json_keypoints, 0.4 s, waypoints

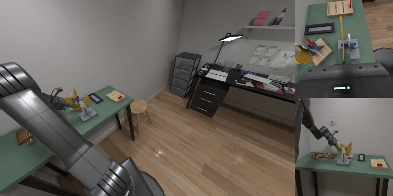R 646 32 924, 14 -62 -77, -98 -22 0, 4. Base. Camera -100 -53 1425, 61 -49 -62, -62 -78 0
{"arm": {"points": [629.1, 106.7, 1016.6, 657.8, 34.4, 924.4, 634.9, 29.3, 924.3]}, "base": [0.0, 0.0, 0.000]}

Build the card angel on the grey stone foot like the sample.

{"arm": {"points": [629.2, 107.9, 1011.8, 663.7, 36.1, 920.3, 629.1, 28.2, 920.3]}, "base": [0.1, 0.2, -0.001]}
